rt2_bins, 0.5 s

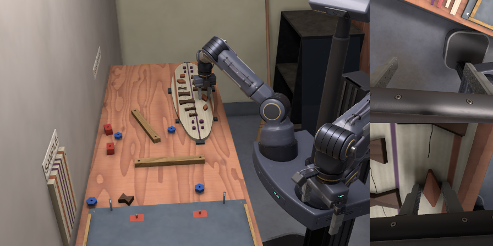R 176 -695 29, 1 0 -100, -100 9 -1, 35. L 299 433 309, 0 0 -100, 0 -100 0, 110. Base. Camera 852 1043 1080, -26 -80 -54, -95 32 -2

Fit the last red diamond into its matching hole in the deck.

0 129 127 146 128 128 128 173 128 128 128 128 128 128 0 128 128 128
